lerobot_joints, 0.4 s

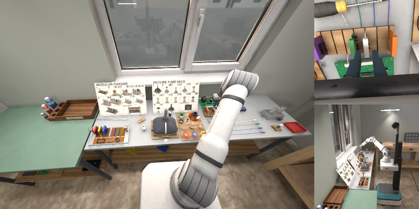R joints 36 52 75 -3 52 150, 594 -397 113, 0 -6 -100, 6 100 -6, 21. Torso joints 479. Base. Camera 4 146 771, 69 -4 -72, -5 -100 0
{"j1.pos": 35.7, "j2.pos": 51.9, "j3.pos": 74.7, "j4.pos": -3.5, "j5.pos": 51.6, "j6.pos": 150.0, "grip.pos": 19, "t1.pos": 479.2, "forward.pos": 0.0, "left.pos": 0.0, "turn_left.pos": 0.0}

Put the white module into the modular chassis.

{"j1.pos": 35.8, "j2.pos": 53.5, "j3.pos": 74.8, "j4.pos": -3.6, "j5.pos": 49.8, "j6.pos": 150.0, "grip.pos": 19, "t1.pos": 479.1, "forward.pos": 0.0, "left.pos": 0.0, "turn_left.pos": 0.0}
